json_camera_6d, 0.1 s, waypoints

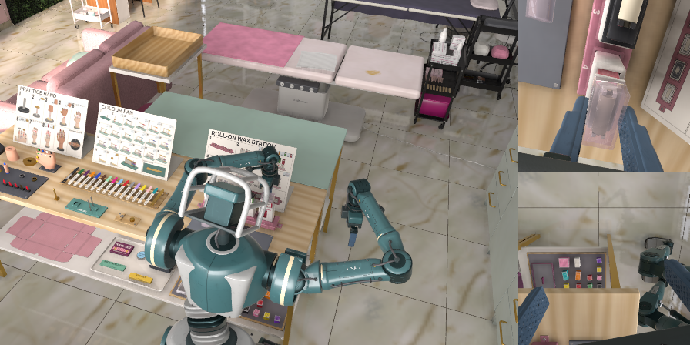R 336 216 1692, -2 78 63, -9 62 -78, 110. L 38 95 1953, -3 77 63, 32 -59 74, 30. Base. Camera 1466, 4 -77 -63
{"right": {"position": [0.336, 0.216, 1.692], "rotation": [0.995, 0.074, -0.060, -0.093, 0.625, -0.775], "gripper": 0.110}, "left": {"position": [0.038, 0.095, 1.953], "rotation": [-0.947, -0.229, 0.227, 0.320, -0.592, 0.739], "gripper": 0.030}, "base": [0.000, 0.000, 0.000]}

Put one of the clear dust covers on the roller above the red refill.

{"right": {"position": [0.335, 0.216, 1.692], "rotation": [0.996, 0.071, -0.049, -0.083, 0.629, -0.773], "gripper": 0.110}, "left": {"position": [0.039, 0.095, 1.953], "rotation": [-0.947, -0.229, 0.226, 0.320, -0.594, 0.738], "gripper": 0.040}, "base": [0.000, 0.000, 0.000]}
